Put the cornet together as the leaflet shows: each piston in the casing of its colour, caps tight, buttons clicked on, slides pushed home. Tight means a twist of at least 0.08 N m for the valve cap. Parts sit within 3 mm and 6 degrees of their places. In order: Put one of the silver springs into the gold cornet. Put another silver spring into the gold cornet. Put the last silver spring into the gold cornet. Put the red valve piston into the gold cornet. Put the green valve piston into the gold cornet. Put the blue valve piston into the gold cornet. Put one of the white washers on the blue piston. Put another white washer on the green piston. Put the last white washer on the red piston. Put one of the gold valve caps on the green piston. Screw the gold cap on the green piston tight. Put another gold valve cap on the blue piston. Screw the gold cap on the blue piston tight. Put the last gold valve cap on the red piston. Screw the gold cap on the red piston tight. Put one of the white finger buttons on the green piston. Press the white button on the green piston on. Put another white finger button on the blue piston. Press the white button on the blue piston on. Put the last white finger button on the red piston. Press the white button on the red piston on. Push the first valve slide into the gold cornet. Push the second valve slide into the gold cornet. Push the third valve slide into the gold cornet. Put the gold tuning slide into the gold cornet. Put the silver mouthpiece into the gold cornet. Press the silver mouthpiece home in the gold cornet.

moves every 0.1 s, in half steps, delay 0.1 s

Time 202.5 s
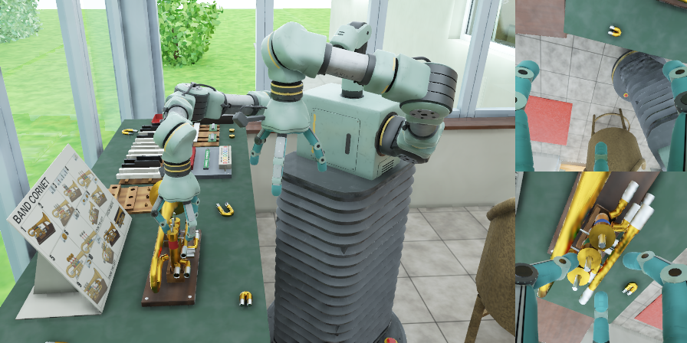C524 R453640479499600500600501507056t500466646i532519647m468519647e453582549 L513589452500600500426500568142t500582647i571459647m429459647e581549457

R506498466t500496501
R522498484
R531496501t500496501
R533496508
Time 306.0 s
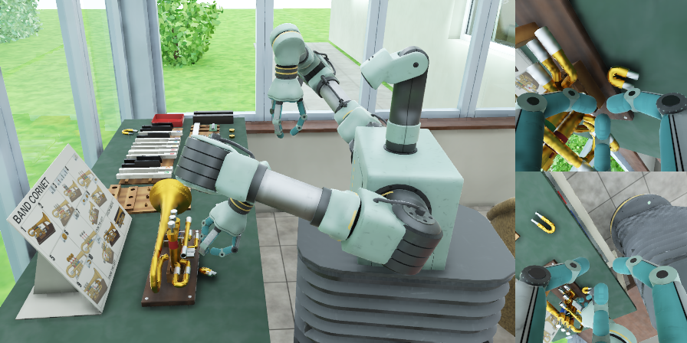C524 R518600541500600500554500416031t500476647i521512647m480512647e544570599 L467660483446584497584554506017t500517632i514493632m485493631e478575428

L501498498
Li500499500
hold
hold
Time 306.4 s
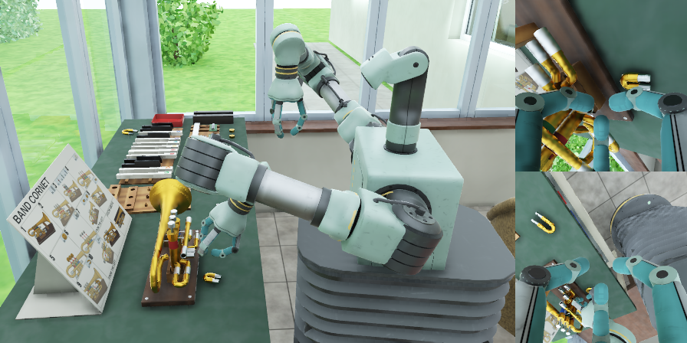C524 R518600541500600500554500416031t500476647i521512647m480512647e544570599 L467660483446584497584554506020t500518633i515492632m484491633e478575428

L509506492499502489500t500508500i507496500m493496500
L520514486498506475500t500512500i511494500m489493500
L533528478494512455500m490494500
L541538472492514442500
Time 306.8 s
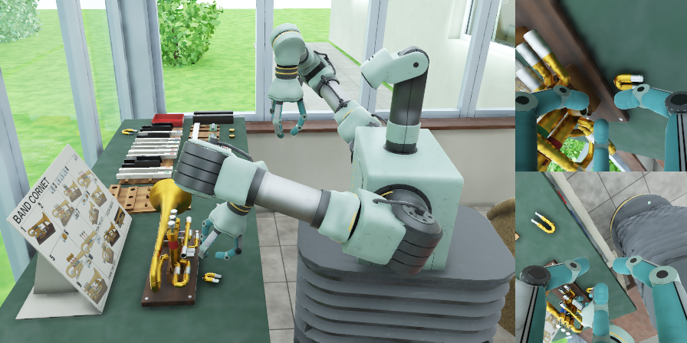C524 R518600541500600500554500416031t500476647i521512647m480512647e544570599 L469662482453588497588547504036t500527633i522487632m478487632e478576426

L541540475492514442500
L534532479495512451500
L523518489498508469500
hold
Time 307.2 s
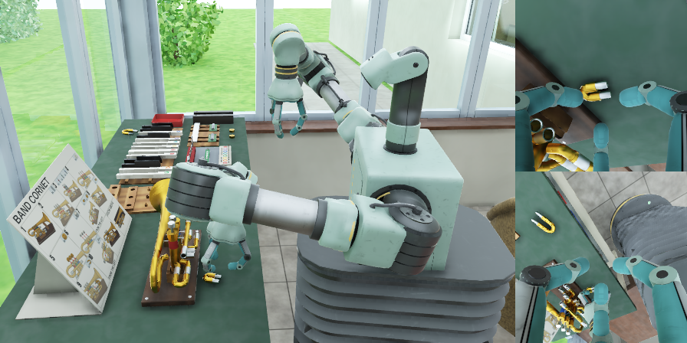C524 R518600541500600500554500416031t500476647i521512647m480512647e544570599 L476669478481598495598518495045t500530633i526485632m474485633e475583418

L505500497
hold
hold
hold
L491512498500504500500
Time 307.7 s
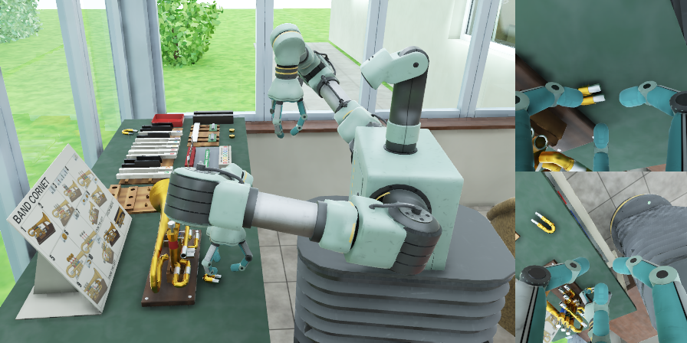C524 R518600541500600500554500416031t500476647i521512647m480512647e544570599 L477669477485599495599514494045t500530633i526485632m474485633e475585416

L483524498497508500500
L476534497497508500500
L476534497499506502500
L481532497500504500500
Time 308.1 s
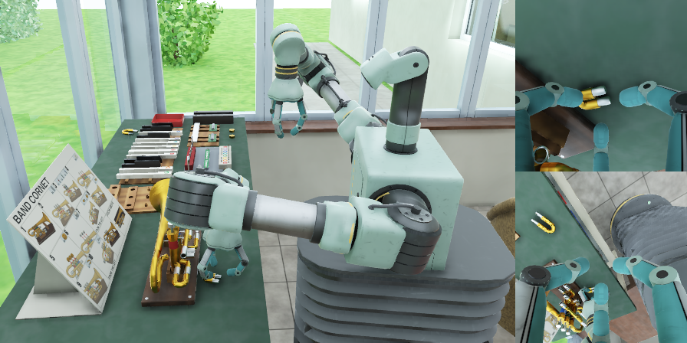C524 R518600541500600500554500416031t500476647i521512647m480512647e544570599 L474674477485599494599514491045t500530633i526485632m474485633e474587416

L489530498t500498500i496502500m504502500
L494520498t500490500i490506500m510506500
L498512499t500489500i490506500m510506500
Lt500494500i495503500m505503500
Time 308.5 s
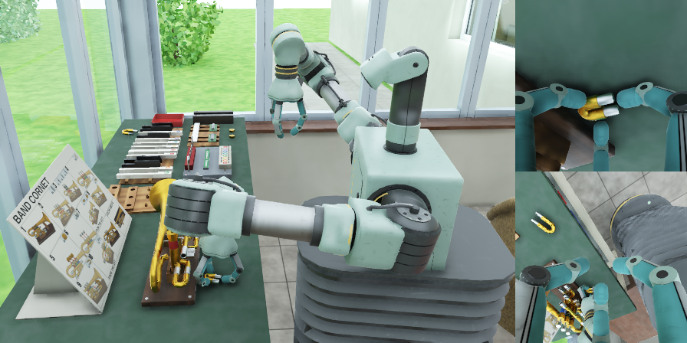C524 R518600541500600500554500416031t500476647i521512647m480512647e544570599 L472678477485599495598514489034t500525633i521488633m478488633e474590417

Lt500500498i497501497m503501497
Lt500498497i494503495m507503494
Lm507504494
L501498498
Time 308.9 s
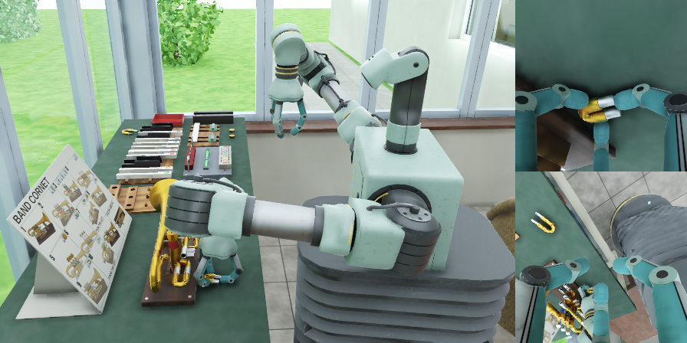C524 R518600541500600500554500416031t500476647i521512647m480512647e544570599 L471679477485599495598514489033t500524632i521488632m478488633e474591417

Lm507503496
Li494502497
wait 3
L504496498
L511494496
L522490493
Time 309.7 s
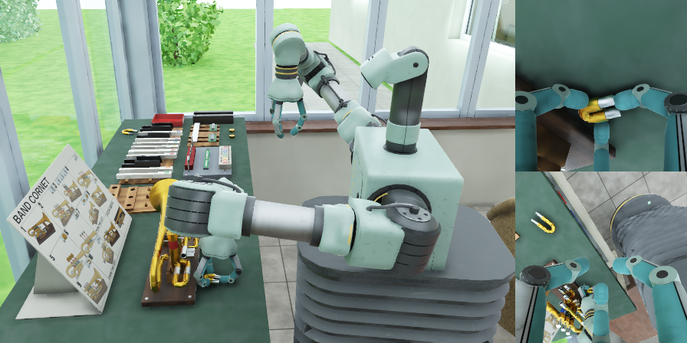C524 R518600541500600500554500416031t500476647i521512647m480512647e544570599 L471679477485599495598514489033t500524632i521488632m478488633e474591417

L539490489
L553494485
L561496485
L564498485i493501496m508502495
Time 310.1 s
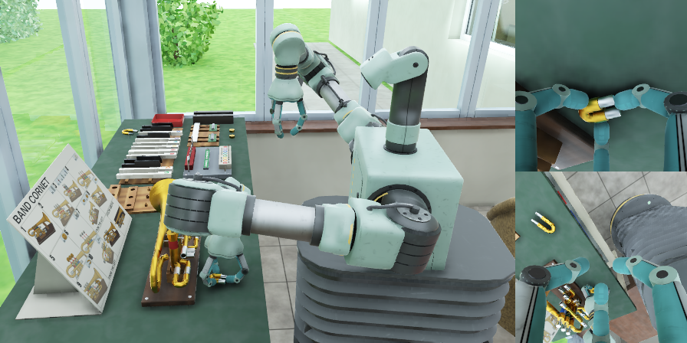C524 R518600541500600500554500416031t500476647i521512647m480512647e544570599 L477678476485599495598514489033t500524632i521488632m478488633e474590416

L559500485
L549502487t500499500i495501498m506502497e499514504
L532502491i498501499m502501499
Lt500501500i501500500m499500500
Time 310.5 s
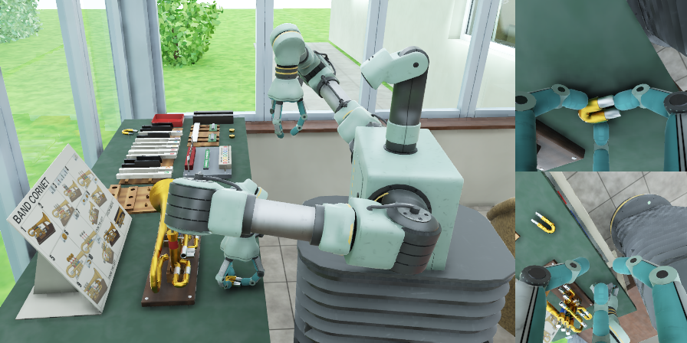C524 R518600541500600500554500416031t500476647i521512647m480512647e544570599 L486678474485599495598514489033t500524632i521488632m478488632e474590417

Lt500502500i502499500m498499500
Lt500504500i503498500m497498500
Lt500505500i505497500m495498500
Lt500505500m496498500
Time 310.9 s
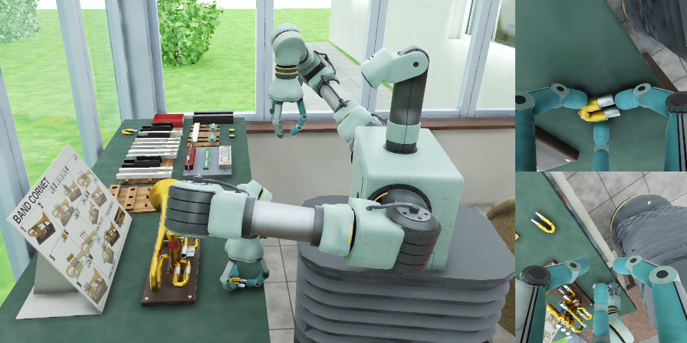C524 R518600541500600500554500416031t500476647i521512647m480512647e544570599 L488678473485599495598514489037t500526632i523487632m476487632e474591417

hold
hold
Lm500499500
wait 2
L501482498
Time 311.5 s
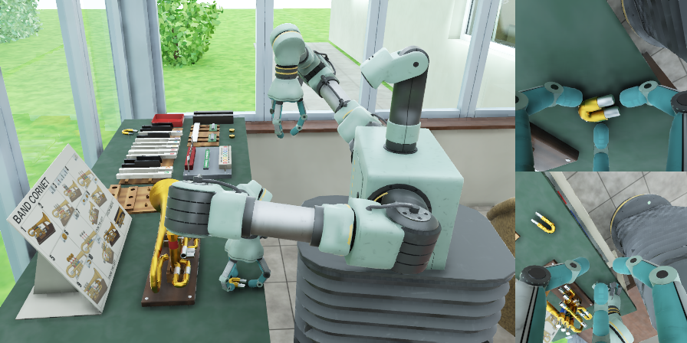C524 R518600541500600500554500416031t500476647i521512647m480512647e544570599 L488678473485599495598514489046t500531632i527485632m473484633e474591417

L501464498502496501500i500499500
L501458498504476501500
L498464499507452501500
L497476497508428499500
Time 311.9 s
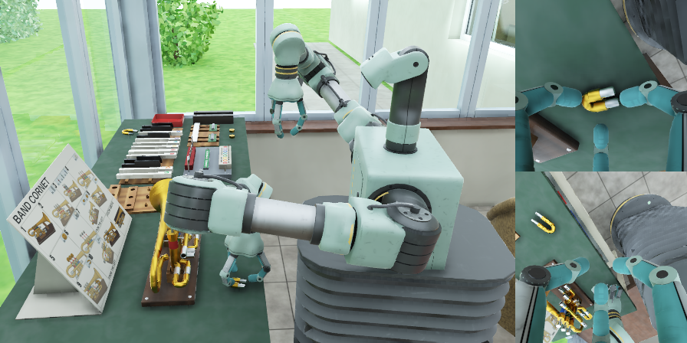C524 R518600541500600500554500416031t500476647i521512647m480512647e544570599 L488674474485599495599515496046t500531632i527484632m473484633e474589416

L496484499511412499500
L497490497511404499500
L497492500513402501500
L496494499513402501500
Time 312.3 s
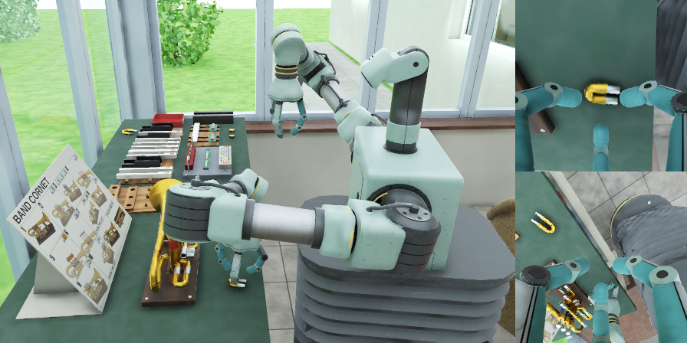C524 R518600541500600500554500416031t500476647i521512647m480512647e544570599 L487671474488599494589513544046t500531632i527484632m473484633e473591413

L496494499513402501500
L496494499513402501500
L496494499513402501500
L496494499511402499500e499544483
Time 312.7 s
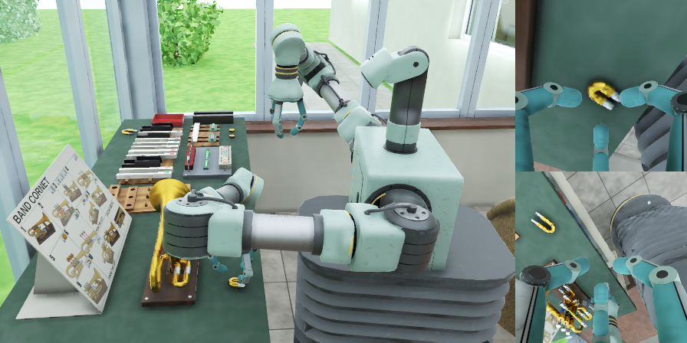C524 R518600541500600500554500416031t500476647i521512647m480512647e544570599 L486671474491600496551508585046t500531632i527484632m473484633e473597411

L496494499511402499500
L497494497508402499500
L497494497506400500500
L497494497504400498500
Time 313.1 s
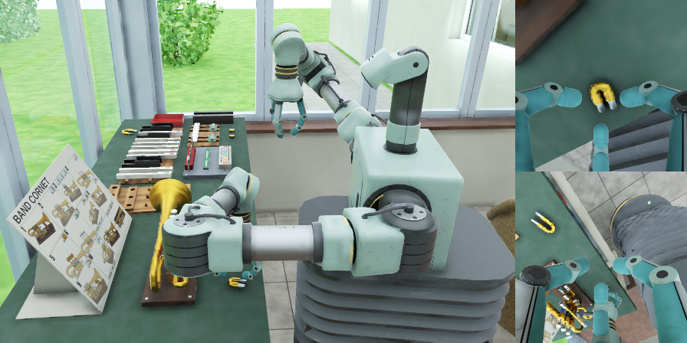C524 R518600541500600500554500416031t500476647i521512647m480512647e544570599 L485670474494600497498502600046t500531632i527484632m473484633e473603408

L496494499505400497500
L496494499505402497500
L496494499505402497500
L496494499504402498500
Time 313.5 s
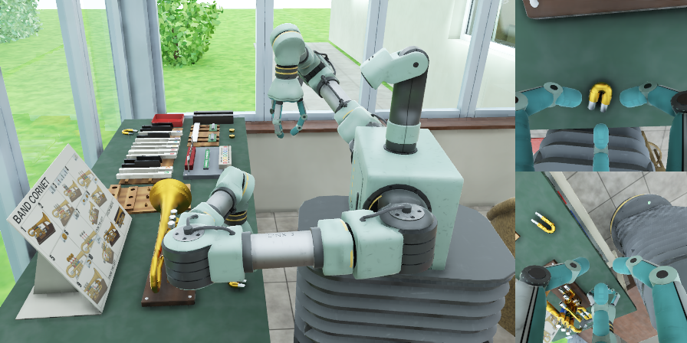C524 R518600541500600500554500416031t500476647i521512647m480512647e544570599 L485669474497600498444500583046t500531632i527484632m473484633e473609407

L497494500504402498500e504540493
L498494499504408498500
L498496499504420498500
L497496497503446500500
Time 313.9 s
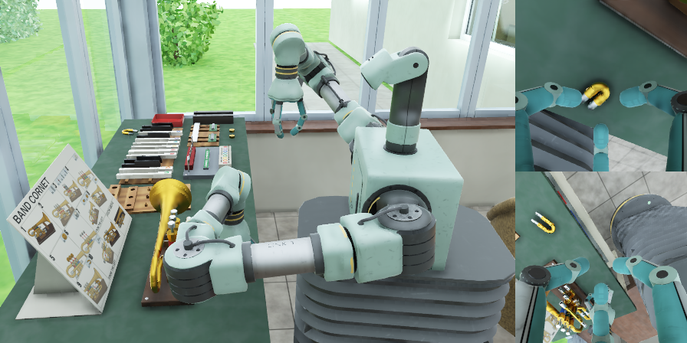C524 R518600541500600500554500416031t500476647i521512647m480512647e544570599 L484669474499600499409500541046t500531632i527484632m473484633e474615406

hold
L500496497500490500500
hold
hold
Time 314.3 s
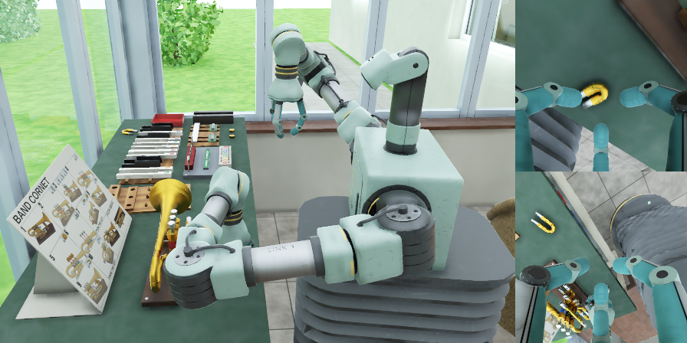C524 R518600541500600500554500416031t500476647i521512647m480512647e544570599 L483669474500600500403500524046t500531632i527484632m473484633e474617405

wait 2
L503512500
L503526500503498500500
L501538498
L501540498500496500500
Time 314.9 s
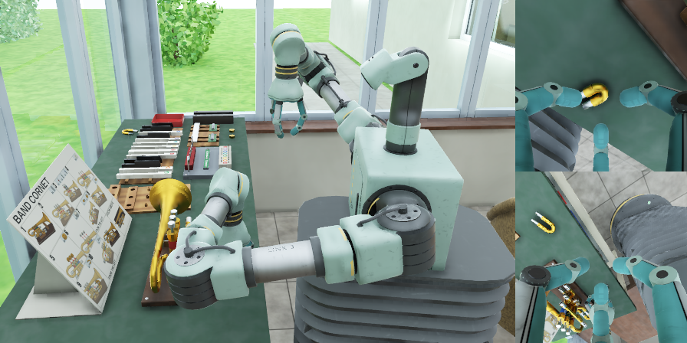C524 R518600541500600500554500416031t500476647i521512647m480512647e544570599 L483670474500600500403500524046t500531632i527484632m473484633e474618405

L500536497500498500500
L501530498
L501524498
L501520498t500497500i497502500m504502500
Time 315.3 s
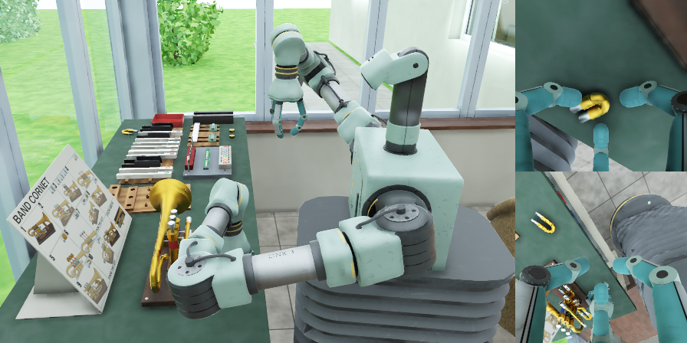C524 R518600541500600500554500416031t500476647i521512647m480512647e544570599 L483677474500600500403500522046t500531632i527484632m473484633e475623405

L503514497t500490500i490506500m510506500
L503508497m510506500
Lt500488500i490506500m510506500
Lt500502500i499500499m502500499
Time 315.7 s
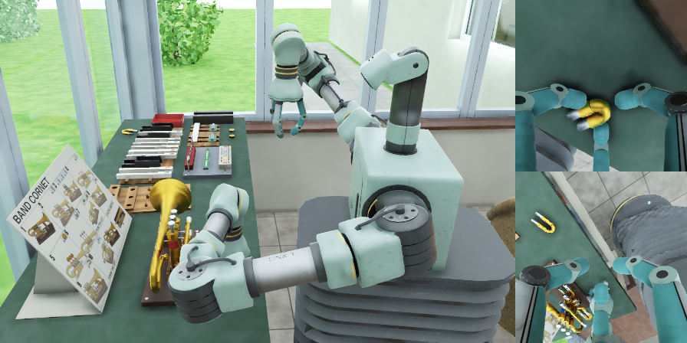C524 R518600541500600500554500416031t500476647i521512647m480512647e544570599 L483680474500600500403500523033t500523632i522488633m478488633e476625404

Lt500503499i496501497m504501497
Lt500501497i493503494m507503494
Li492503495m508503495
hold
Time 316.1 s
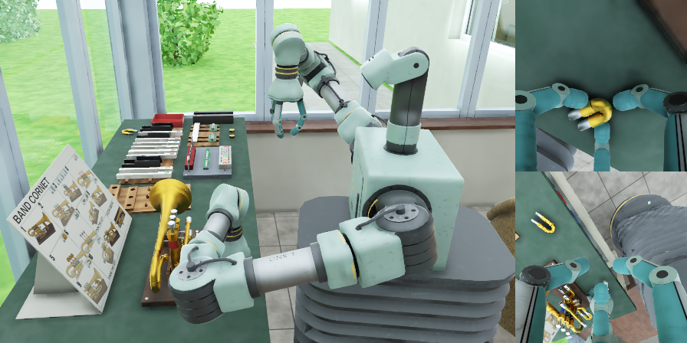C524 R518600541500600500554500416031t500476647i521512647m480512647e544570599 L483680474500600500403500523032t500523631i522489632m478489632e476625404

hold
L501482498500504500500
L501466498500514500500
L499452502502540501500
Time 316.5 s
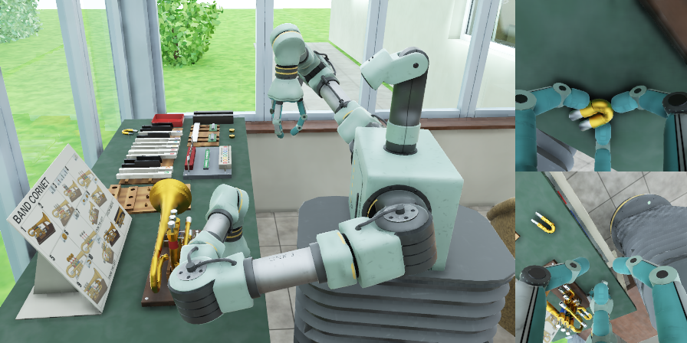C524 R518600541500600500554500416031t500476647i521512647m480512647e544570599 L483680474500600500403500523029t500521630i522490631m479490631e476625404

L499452502502566501500e490450505
L497454503500586500500e490446505
L497456503500594500500e492444506
L496456502500596500500e493442505
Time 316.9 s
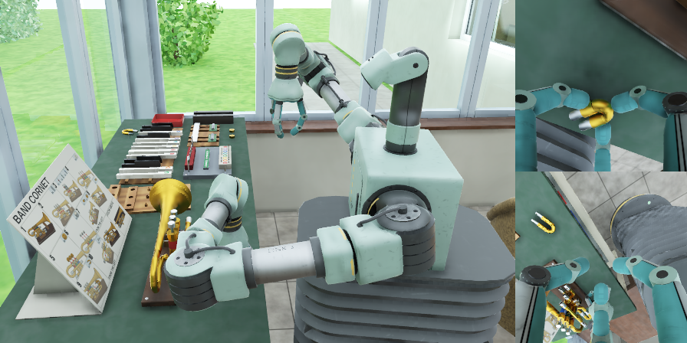C524 R518600541500600500554500416031t500476647i521512647m480512647e544570599 L483672475500600500414500551029t500521630i522490631m479490631e474617405

L496456502500596500500
L497458500500596500500
L497458503500596500500
L497462503500596500500
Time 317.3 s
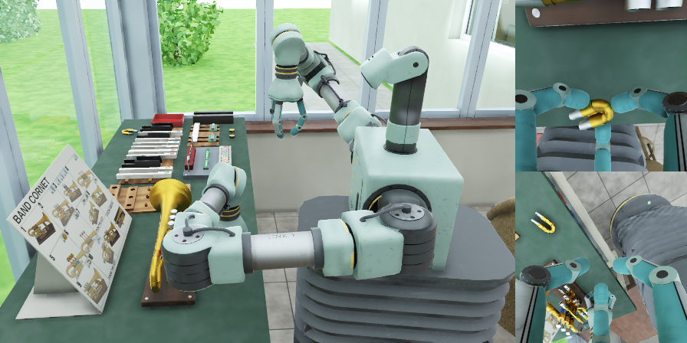C524 R518600541500600500554500416031t500476647i521512647m480512647e544570599 L482666475500600500454500589029t500521630i522490631m479490631e473607405

L495464503500596500500
L493470505502596501500
L493474505502596501500
L492478506500596500500e502468507
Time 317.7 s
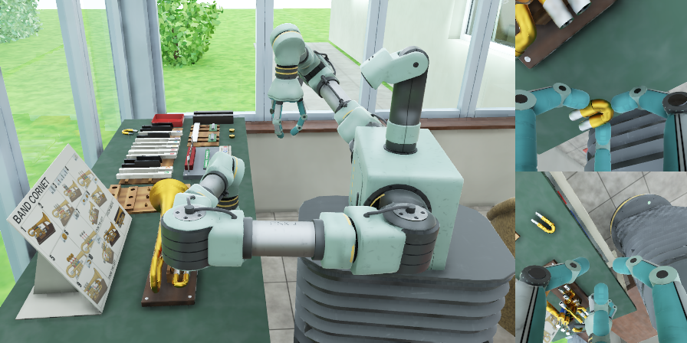C524 R518600541500600500554500416031t500476647i521512647m480512647e544570599 L481660476500600500507500600029t500521630i522490631m479490631e473597406

L489480509500596500500
L484488512500596500500
L481496515500598500500
L480506517500598500500
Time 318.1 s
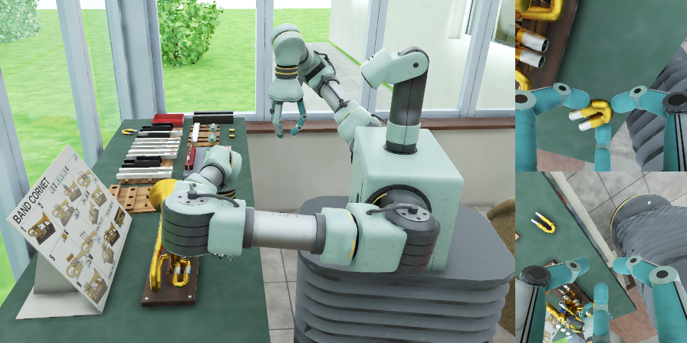C524 R518600541500600500554500416031t500476647i521512647m480512647e544570599 L479657477500600500552500585029t500521630i522490631m479490631e473592408

L480514517500598500500
L477516517502596501500
L475518513502592501500
L472522510500568500500
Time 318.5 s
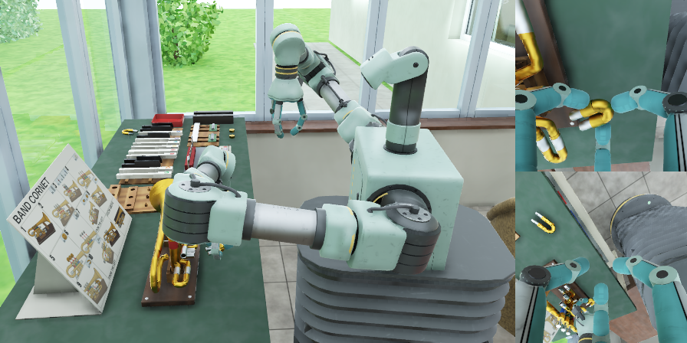C524 R518600541500600500554500416031t500476647i521512647m480512647e544570599 L475659481500600500592500538029t500521630i522490631m479490631e474589411

L469524508500542500500
L476520503
hold
hold
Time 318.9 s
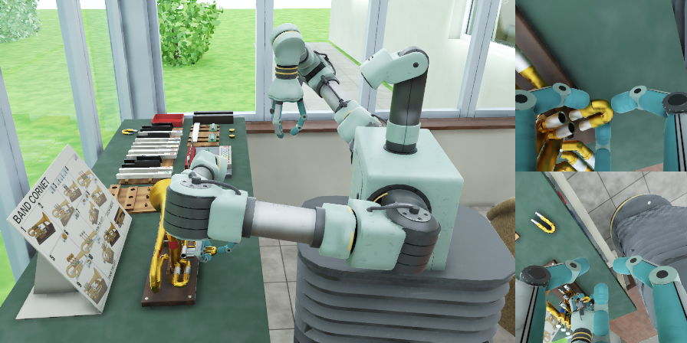C524 R518600541500600500554500416031t500476647i521512647m480512647e544570599 L470663483500600500600500508029t500521630i522490631m479490631e474590414

L501498498
hold
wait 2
L498496499
L497496497500500503500
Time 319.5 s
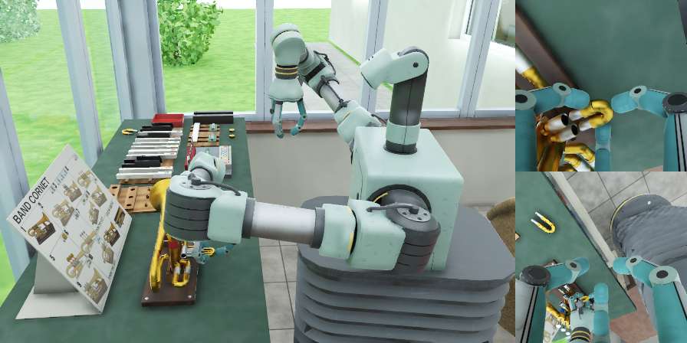C524 R518600541500600500554500416031t500476647i521512647m480512647e544570599 L470664483500600500600500508029t500521630i522490631m479490631e474590414

L496496499
L496498499499498504500
L494498498
L491498498
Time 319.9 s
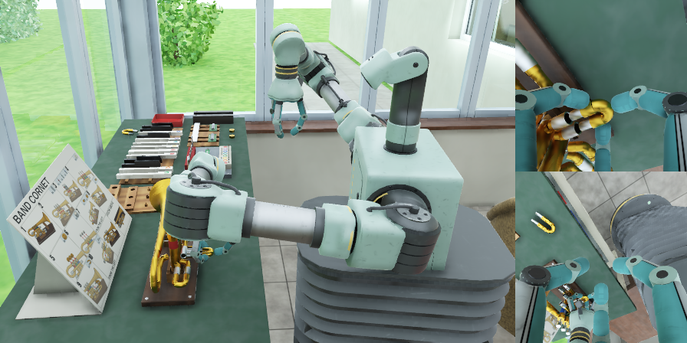C524 R518600541500600500554500416031t500476647i521512647m480512647e544570599 L469664483498600500600502508029t500521630i522490631m479490631e474590414

L491498498
L491498498
hold
L497496497
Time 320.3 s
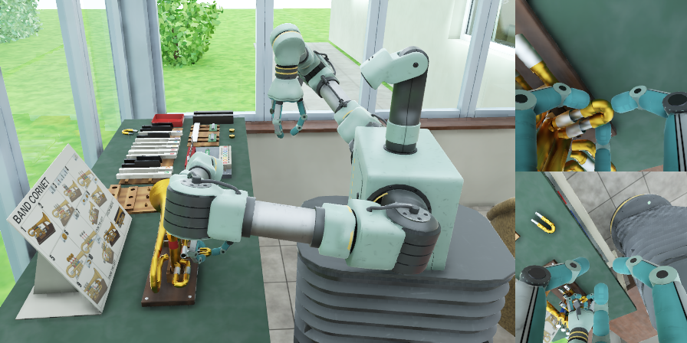C524 R518600541500600500554500416031t500476647i521512647m480512647e544570599 L467664483498600499600502508029t500521630i522491631m479491631e474590414

hold
hold
L497496497t500498500i490501496m509502496
L494498498t500494497i485504492m515505492
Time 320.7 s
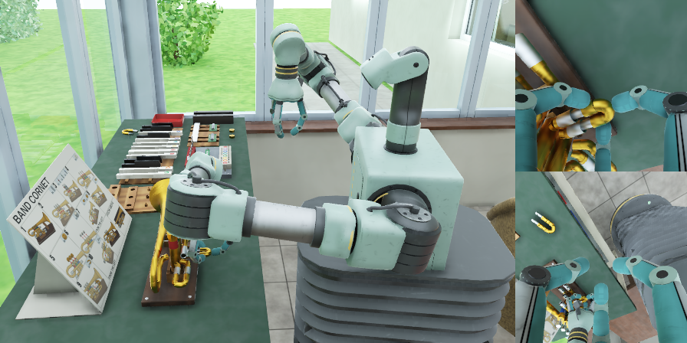C524 R518600541500600500554500416031t500476647i521512647m480512647e544570599 L467664483498600499600502508029t500521630i522491631m479491631e474590414

L491498498t500492496i483505490m516506490
L489496498m516505490
Li484504491
Lm516504491
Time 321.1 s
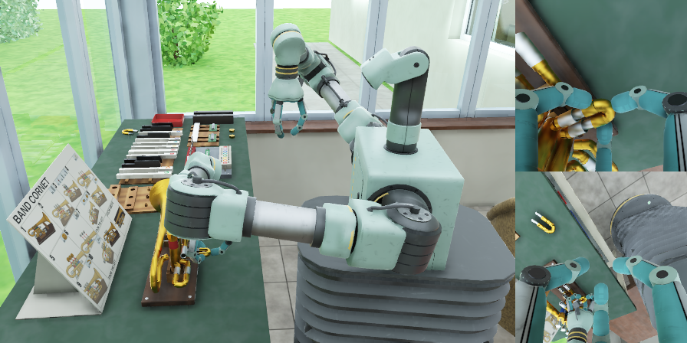C524 R518600541500600500554500416031t500476647i521512647m480512647e544570599 L466664483498600499600502508028t500521630i521493630m479492630e474590414

hold
hold
L493496496
L491496498
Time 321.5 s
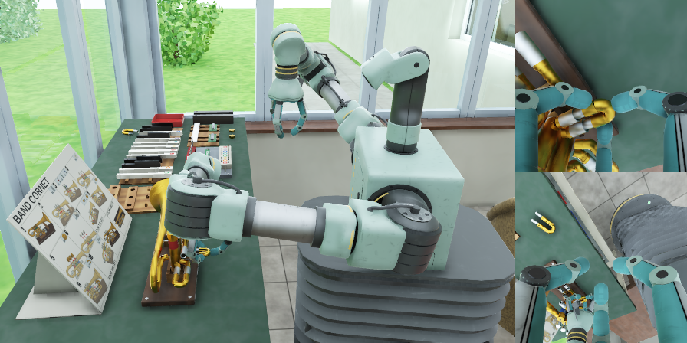C524 R518600541500600500554500416031t500476647i521512647m480512647e544570599 L466664483498600499600502508028t500521630i521493630m479493630e474590415

L490496496
hold
L490496496
Li484502492
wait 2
L497496497501500498500t500496498i492502496m509502496
L503496497503502497500t500499500i499500500m501500500
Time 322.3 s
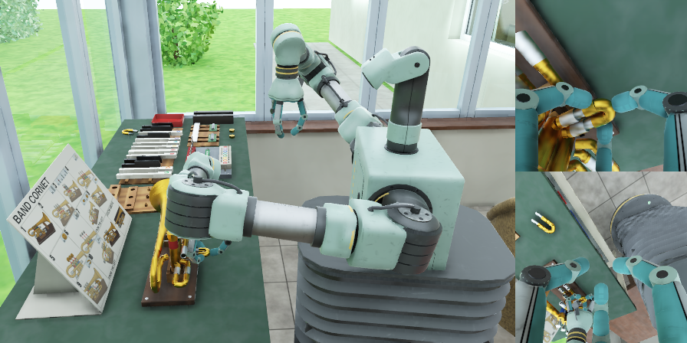C524 R518600541500600500554500416031t500476647i521512647m480512647e544570599 L466664483498600499600502508028t500521630i521493630m479493630e474590414

Lt500501500i501499500m499499500
Lt500503500i502498500m498499500
Lt500504500i503498500m497498500
Lt500504500m497498500
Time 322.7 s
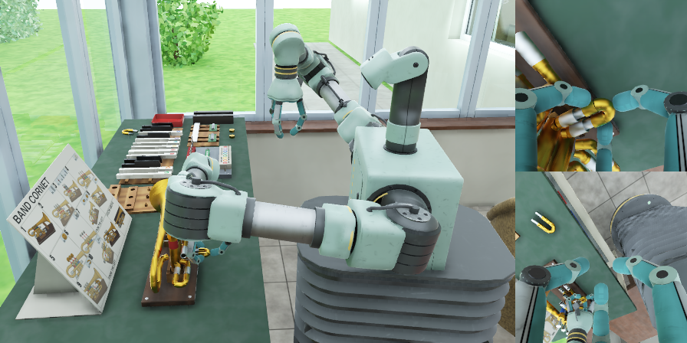C524 R518600541500600500554500416031t500476647i521512647m480512647e544570599 L466664483499600500600501507032t500523630i523492631m477492631e474590414

L501496498i503498500
Li502498500
Li502498500
Li502498500
Li502498500
L501496498t500502500i503496500m499498500
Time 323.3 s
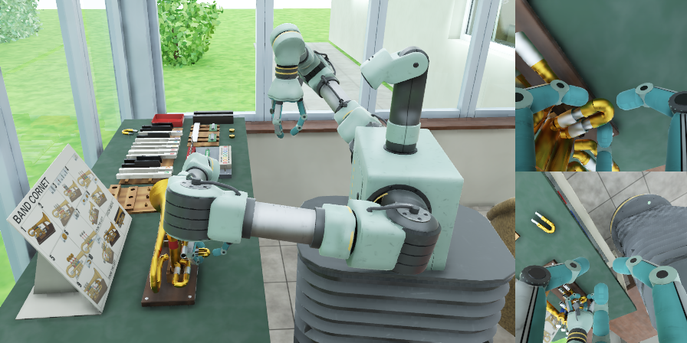C524 R518600541500600500554500416031t500476647i521512647m480512647e544570599 L466664482499600500600501507039t500527630i526491631m474490631e474590414

L504496498t500503501i503494501m499496501
L507496498t500503502i503493502
L506496500t500502502i503493502m499497501
Li501493502m499498501
hold
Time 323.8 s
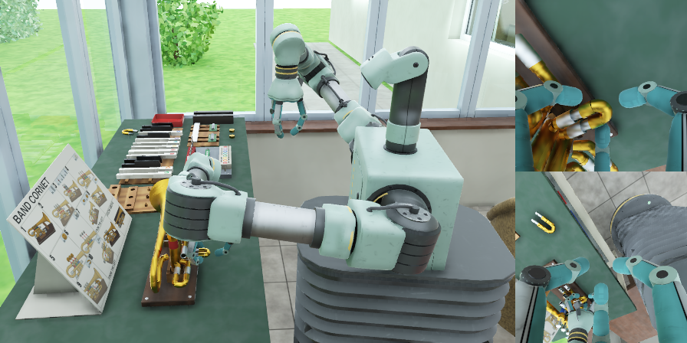C524 R518600541500600500554500416031t500476647i521512647m480512647e544570599 L467664483499600500600501507045t500530632i529485632m474487632e474590414

hold
Lm500499500
Li500498500
L503494497499498507500i499499500
L504488498499498523500t500501500e502488504
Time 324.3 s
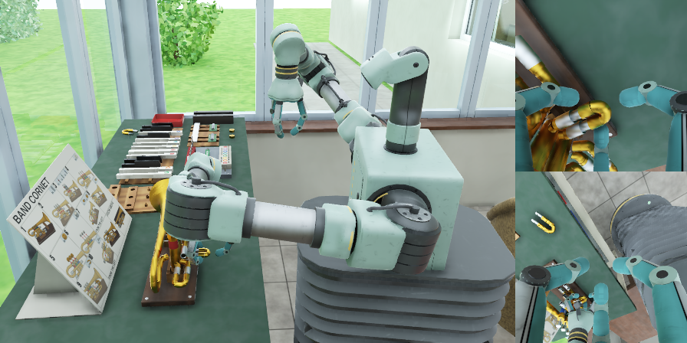C524 R518600541500600500554500416031t500476647i521512647m480512647e544570599 L467664483499600500600501507047t500530633i528482633m473485632e474590414

L507484498498500538500i499500500
L511482499497500548500i499501500
L511482499496500550500t500499500i498504499m502501499
L511484499496500550500t500493497i489509494m511506494
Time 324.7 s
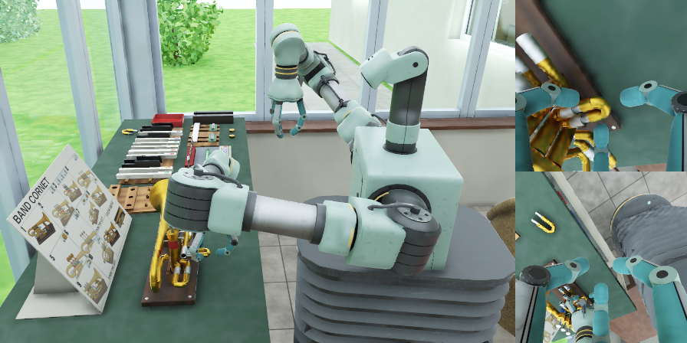C524 R518600541500600500554500416031t500476647i521512647m480512647e544570599 L467662483478598499597522507047t500531633i527482633m473485632e474586415

L507486498497500548500t500499500i498503499m503502499
L507488498497500548500t500492496i489507494m511506495
L507492498497500540500t500497502i500500503m499499504
L507496498499500526500t500496501i499501502m501501503
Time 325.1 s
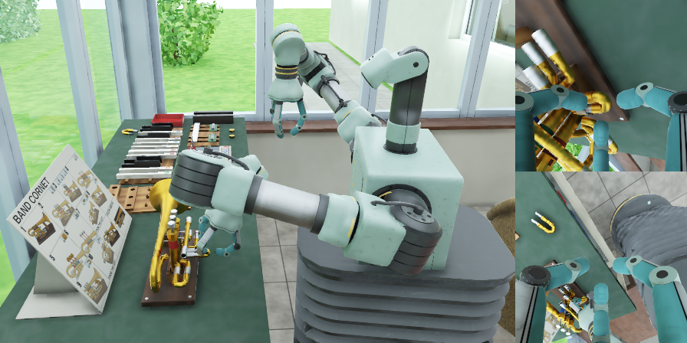C524 R518600541500600500554500416031t500476647i521512647m480512647e544570599 L467659483452588497588548506030t500525630i519489629m481489629e476580422

L504500498t500498503i501500504
L503502497t500494497i491505496m510506495
L503504497t500498500i498501500m502501500
L503506497t500498499i498501499m502501499
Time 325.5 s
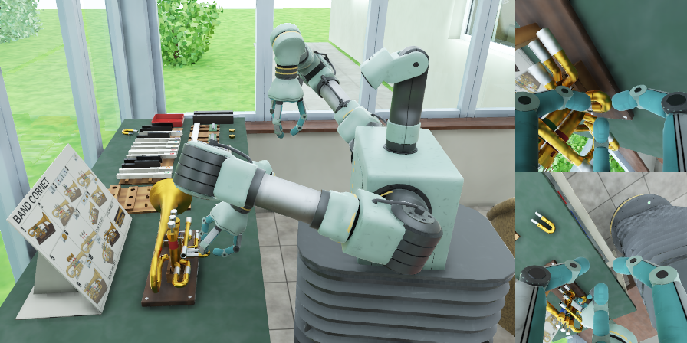C524 R518600541500600500554500416031t500476647i521512647m480512647e544570599 L468660483446584497584554506022t500520631i516491630m485491630e477578427

L501506498t500491496i489506494m510506494
L500506497t500499501i499500502m500500502
L497504497t500496498i494504497m506504497
L494502498t500503503i505497504m495497504
